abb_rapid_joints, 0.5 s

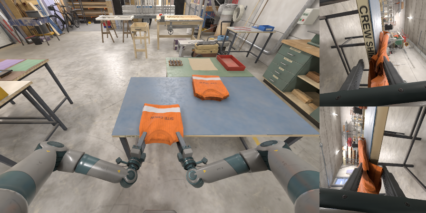R joints 51 34 -118 109 -48 -83 29, 577 -117 786, 97 21 -15, -15 0 -99, 50. L joints 50 32 -117 108 -48 -83 27, 576 96 786, 97 -21 -15, 15 0 99, 51. Torso joints 740. Base. Head 0 43. Camera 137 0 1470, 73 0 -68, 0 -100 0
T_ROB_R: MoveAbsJ [50.8,33.8,-118.3,108.9,-48.4,-83.2,29.3], vmax, fine, tool0;
T_ROB_R: g_MoveTo 49.8;
T_ROB_L: MoveAbsJ [49.7,31.8,-116.5,108.4,-47.6,-83.3,27.2], vmax, fine, tool0;
T_ROB_L: g_MoveTo 51.5;
Set_torso [739.5];
Set_base [0.0,0.0,0.0];
Set_head [0.0,43.0];

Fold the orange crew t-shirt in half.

T_ROB_R: MoveAbsJ [49.6,34.2,-118.7,110.7,-49.2,-84.7,28.3], vmax, fine, tool0;
T_ROB_R: g_MoveTo 48.0;
T_ROB_L: MoveAbsJ [48.7,31.9,-117.2,110.1,-48.5,-85.1,26.4], vmax, fine, tool0;
T_ROB_L: g_MoveTo 50.9;
Set_base [0.2,0.0,0.0];
